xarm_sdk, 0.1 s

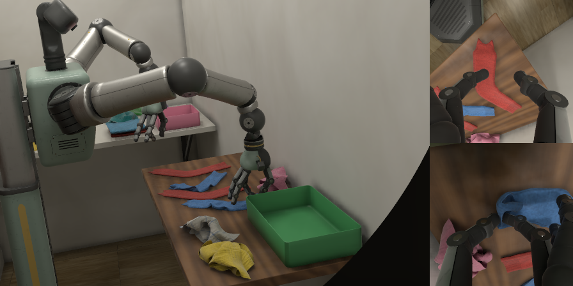R 572 -277 32, -1 0 -100, -100 9 1, 0, tips 0 -10 144, 23 81 144, 0 8 145, -23 81 144. L 382 236 133, 0 -1 -100, 72 69 0, 36, tips 0 28 145, 23 -102 129, 0 -26 147, -23 -103 129. Base. Camera -3 -1859 686, 27 92 -27, 95 -30 -9
right.set_servo_cartesian([572.0, -276.9, 31.7, 179.7, 0.1, -95.4])
right.set_gripper_position(2)
right.move_thumb(0.0, -10.4, 144.0)
right.move_index(23.0, 81.3, 143.6)
right.move_middle(0.0, 7.5, 145.1)
right.move_ring(-23.0, 80.8, 143.6)
left.set_servo_cartesian([382.2, 236.4, 133.2, -179.9, 0.4, 133.9])
left.set_gripper_position(242)
left.move_thumb(0.0, 27.7, 145.1)
left.move_index(23.0, -102.4, 128.9)
left.move_middle(0.0, -25.9, 146.7)
left.move_ring(-23.0, -102.8, 129.0)
base.move(0.0, 0.0, 0.0)

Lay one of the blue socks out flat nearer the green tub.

right.set_gripper_position(66)
right.move_thumb(0.0, -15.4, 145.0)
right.move_index(23.0, 102.3, 129.6)
right.move_middle(0.0, 13.5, 146.1)
right.move_ring(-23.0, 98.8, 132.6)
left.set_servo_cartesian([382.2, 236.3, 133.1, -179.8, 0.4, 133.9])
left.set_gripper_position(241)
left.move_thumb(0.0, 27.3, 144.7)
left.move_index(23.0, -102.5, 128.8)
left.move_middle(0.0, -26.3, 146.8)
left.move_ring(-23.0, -102.4, 129.6)
base.move(0.1, 0.1, 0.0)
